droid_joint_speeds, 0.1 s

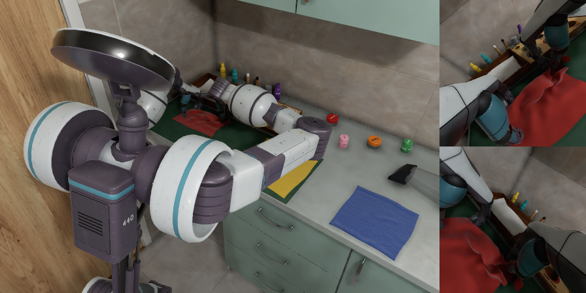R joints 92 22 -85 93 -141 70 -113, 779 98 38, 2 2 -100, 98 19 3, 0, tips 22 45 154, 30 61 154, 11 62 155. L joints 50 22 -9 97 30 -92 -6, 770 272 29, -9 6 -99, -94 33 10, 63, tips 21 -17 154, 30 -101 154, 5 -99 154. Torso joints 503. Base. Camera -394 -490 1004, 66 35 -66, 43 -90 -5

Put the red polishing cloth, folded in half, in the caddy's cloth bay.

[0.01, 0.00, 0.01, -0.03, 0.02, -0.01, -0.02, 1.00, -0.005, -0.034, 0.028, 0.003, 0.029, 0.026, -0.004, 0.009, 0.011, 0.00, 0.00, 0.00, -0.01, 0.00, 0.00, 0.00, 0.45, 0.000, 0.000, 0.000, 0.000, 0.000, 0.000, 0.000, 0.000, 0.000, 0.000, 0.000, 0.000, 0.00]
